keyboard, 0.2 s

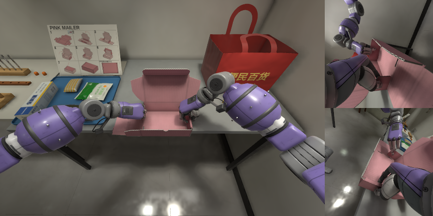R 119 464 332, 17 99 -3, -97 17 17, 0, tips 16 38 123, 19 55 122, 6 45 63, -10 43 55. L -95 458 372, 20 74 65, -98 12 17, 0, tips 10 -38 124, 16 -54 126, 7 -45 62, -11 -43 56. Base. Head 0 49. Camera 1264, 0 75 66, 100 0 0

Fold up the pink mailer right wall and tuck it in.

L> z7 thumb 3 9 0 index -1 -11 -1 middle 0 1 4 ring 0 1 4
